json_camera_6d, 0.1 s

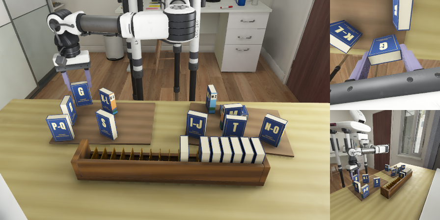R -312 -90 820, 2 81 59, -97 16 -20, 60. Base. Camera 1259, -2 -81 -59
{"arm": {"position": [-0.312, -0.090, 0.820], "rotation": [0.255, 0.567, -0.783, -0.967, 0.164, -0.196], "gripper": 0.060}, "base": [0.000, 0.000, 0.000]}

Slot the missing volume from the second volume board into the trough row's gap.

{"arm": {"position": [-0.308, -0.139, 0.779], "rotation": [0.230, 0.571, -0.788, -0.973, 0.150, -0.175], "gripper": 0.053}, "base": [0.000, 0.000, 0.000]}
